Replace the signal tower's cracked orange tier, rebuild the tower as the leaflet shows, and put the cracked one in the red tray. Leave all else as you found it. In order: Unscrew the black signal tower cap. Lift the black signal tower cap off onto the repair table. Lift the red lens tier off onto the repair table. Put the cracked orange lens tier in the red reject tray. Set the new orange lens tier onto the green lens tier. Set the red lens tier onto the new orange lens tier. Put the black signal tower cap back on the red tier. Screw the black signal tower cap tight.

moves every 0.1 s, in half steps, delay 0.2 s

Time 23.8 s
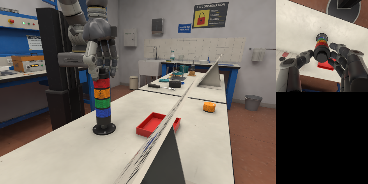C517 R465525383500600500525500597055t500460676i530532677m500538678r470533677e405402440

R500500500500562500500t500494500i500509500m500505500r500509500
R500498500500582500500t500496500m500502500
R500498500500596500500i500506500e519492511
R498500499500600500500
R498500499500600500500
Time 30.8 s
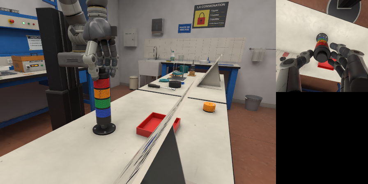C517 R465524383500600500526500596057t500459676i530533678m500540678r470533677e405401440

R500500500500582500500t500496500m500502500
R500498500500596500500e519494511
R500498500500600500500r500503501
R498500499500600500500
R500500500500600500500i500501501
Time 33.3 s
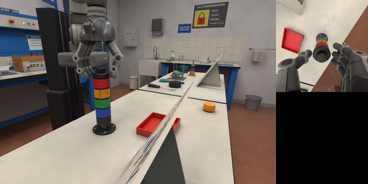C517 R465524383500600500402500521066t500455676i530543678m500544678r470544678e428396453

R498500499500572500500t500505500i500494500m500495500r500495500
R500500500500540500500t500505500i500494500m500495500r500494500
Rt500505500m500495500
R500500500500500500500t500504499i500498499m500498499r500498499
R500500500500500500500t500509498i500497499m500496499r500497499
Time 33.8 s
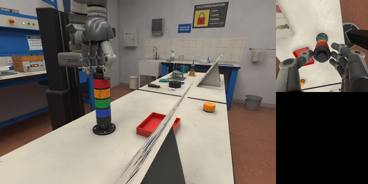C517 R465524383500600500433500574056t500460676i530537679m500538678r470537678e431396455

Rt500513497i500495499m500493499r500495499
Rt500511497i500496499r500496499
Rt500511498i500495499m500491499r500496499
Rt500509499i500498500m500492499r500498500
R496498502500496500500t500506499i500500501m500494499r500500501
R496498502500470500500t500505499e488498496
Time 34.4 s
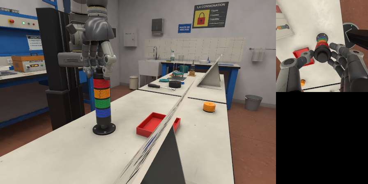C517 R466524383500600500433500574053t500463675i530531677m500538678r470531677e431396454

R498500503500440500500t500504499i500502500m500495499r500502500
R497500500500418500500t500503499i500502500m500496499r500502500
R497500500500402500500i500502500r500502500
R499500502500396500500
R497498500500398500500t500506499m500495499
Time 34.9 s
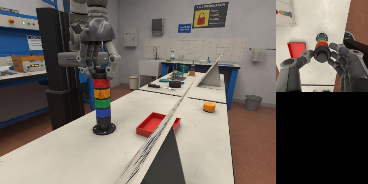C517 R465524383500600500409500542053t500461676i530531678m500538678r470532678e429396453

R497498500500398500500t500507499i500499500r500499500e480500493
R499500502500398500500t500508499
R497500500500398500500m500494500
R498498499500400500500
R498498499500400500500t500506499m500494499
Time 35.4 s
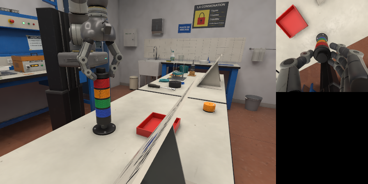C517 R465524383500600500416500446053t500461676i530532678m500538678r470533678e425396452

R497500498500398500500m500495499
R498500499500398500500t500504499i500501500m500496499r500501500e478504489
R498500499500398500500
R497500498500398500500
R501500498500400500500
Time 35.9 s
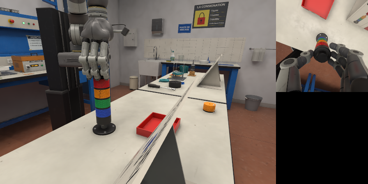C517 R465524383500600500498500400053t500462676i530532678m500538678r470532678e421397450

R501500498502400501500m500495499
R498500499502398501500t500505499
R501500498500398500500e478504486
R500500500500398500500t500506499
R500500500500398500500r500499500
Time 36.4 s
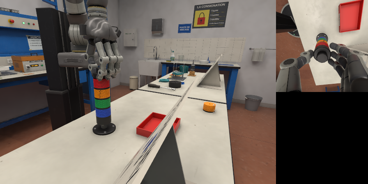C517 R465524383500600500583500444053t500461676i530532678m500538678r470533678e417397448

R501500498500400500500i500499500
R500500500500400500500
R502500501502398501500e475510484
R502500501502398501500
R502498501500402500500t500504499i500501500r500501500
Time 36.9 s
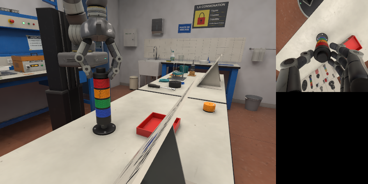C517 R465524383500600500593500538053t500462676i530532678m500538678r470532678e412399445

R502500501500412500500m500496499
R502500501500428500500t500503500m500497500
R502500501500460500500t500501500i500499500m500499500r500499500
Rt500499500i500501500m500501500r500501500
R500500503500502500500t500498500i500502500m500502500r500502500
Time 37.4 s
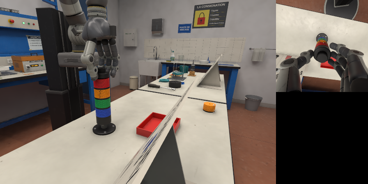C517 R465524383500600500530500595054t500461676i530532678m500538678r470533678e406401441

R500500500500508500500t500497500i500504500m500504500r500504500e497500498
R500500500500534500500t500496500i500505500m500505500r500505500e503498502
R500500500500562500500t500493500i500509500m500505500r500508500
R500498500500582500500t500496500i500508500m500502500r500507500
R500498500500594500500
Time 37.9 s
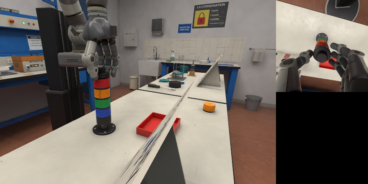C517 R465524383500600500536500593060t500458676i530535678m500541678r470536678e406401440

R498498499500600500500
R498498499500602500500e519492511
R500498500500600500500
R500500500500600500500
R500500500500600500500
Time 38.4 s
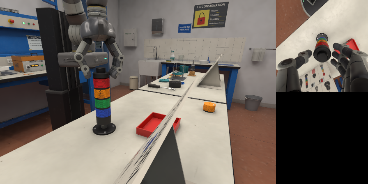C517 R465524383500600500596500529066t500454676i530543678m500544678r470543678e412399444

R500498500500600500500
R499498502500600500500e513496509
R500498503500600500500
R502500501500600500500
R502500501500600500500
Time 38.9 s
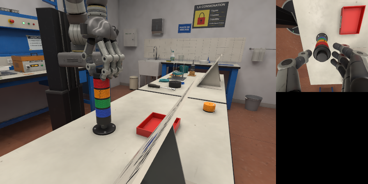C517 R465524383500600500577500436066t500454676i530543678m500544678r470543678e417397448

R500498500500602500500
R498498499500602500500e510498507
R500500500500600500500
R500500500500600500500
R502498501500600500500
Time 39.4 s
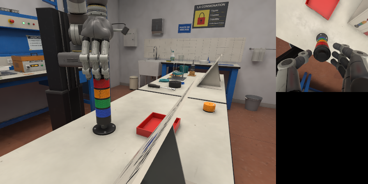C517 R465523383500600500489500401066t500454676i530543678m500544678r470543678e422396450

R500498500500600500500
R500498500499600502500
R500500500499600502500e508500506
R500500500500600500500
R498500499500600500500
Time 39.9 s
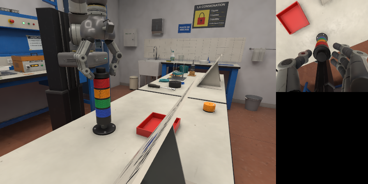C517 R465523383500600500411500454066t500454676i530543678m500544678r470543678e426396452

R500498500500600500500
R502498501500598500500t500504500i500496500m500496500r500496500
R500500500500588500500t500505500i500495500m500495500r500495500
R500500500499570502500t500505500m500495500
R500500500499540502500t500505500i500495500m500495500r500495500
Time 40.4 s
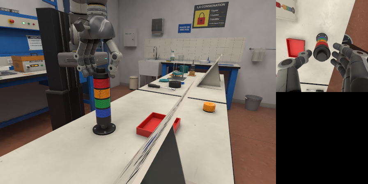C517 R465523383500600500412500547065t500455676i530543678m500543678r470542678e429396454

Rt500505500i500495500m500495500r500495500
Rt500506500i500495500m500499500
Rt500500499i500495500r500495500
Ri500495500r500496500
Ri500495500r500496500
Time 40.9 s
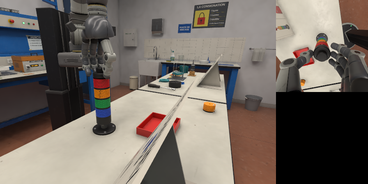C517 R465523383500600500433500574055t500460676i530535678m500538678r470535678e431396455

Ri500495500r500496500
Ri500496500r500496500
Ri500496500r500496500
Ri500496500r500496500
Ri500496500r500496500
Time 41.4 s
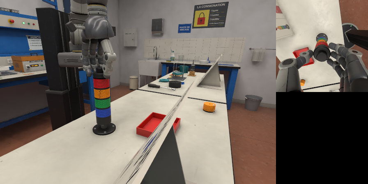C517 R465523383500600500433500574056t500459675i530528678m500539678r470529678e431396455

Ri500496500r500496500
Ri500496500r500496500
Ri500496500r500496500
Ri500499500r500501500
Rt500504500m500497500r500499500
R500500500500496500500t500509499i500497499m500495499r500497499
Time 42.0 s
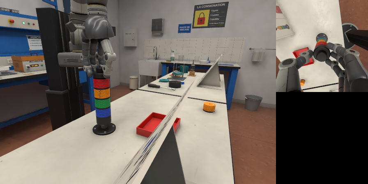C517 R465523383500600500433500574057t500459675i530522678m500539678r470523678e431396455

R500500500500470500500t500512498i500495498m500493499r500494498e489500495
R500500500500440500500
R500500500500418500500t500512497i500493498m500492498r500494498
R500500500500404500500t500511498
R500498500500398500500
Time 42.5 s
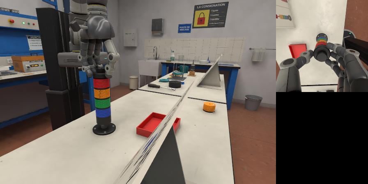C517 R465523383500600500413500549053t500461676i530522678m500537678r470523678e429396454

R500498500500398500500t500511498i500495499
R500498500500400500500
R500498500500398500500e483500490
R500500500500398500500
R499498502500400500500
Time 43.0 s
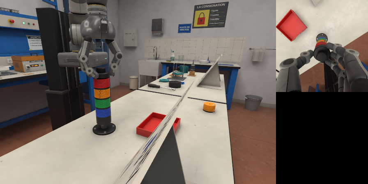C517 R465523383500600500411500455053t500461675i530521678m500537678r470523677e426396453

R499498502502398501500
R500498500502398501500
R500498500500400500500e483502493
R499498502500400500500
R499498502500398500500
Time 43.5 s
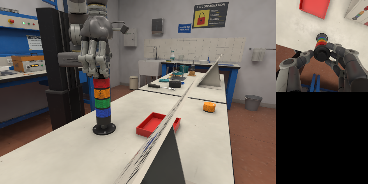C517 R465523383500600500489500401053t500461676i530521678m500537678r470522677e422396451

R500498500500398500500
R497498500500400500500e481504491
R498498499500400500500
R498498499500398500500
R498498499500398500500
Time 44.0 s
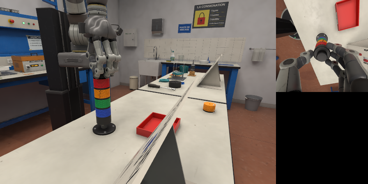C517 R465523383500600500577500436053t500461676i530521678m500537678r470522677e418397449

R498498499500398500500e478504489
R498498499498400499500
R498498499498400499500
R500498500500398500500
R500500500500398500500e475508484
